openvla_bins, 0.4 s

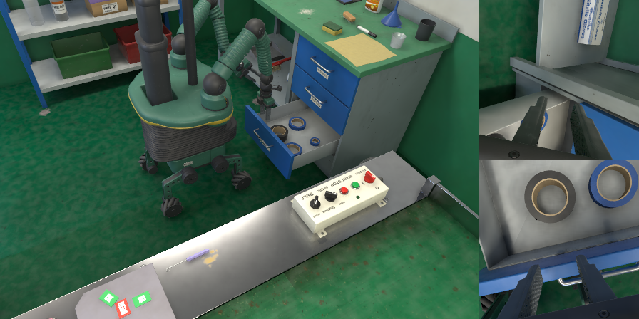R 148 -257 2145, 3 67 74, 48 64 -60, 46. L 103 -509 2302, 69 31 66, 65 -66 -37, 33. Base. Camera 1567, 3 -70 -72

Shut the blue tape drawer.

95 172 123 136 138 118 107 128 128 128 128 128 128 76 128 128 128
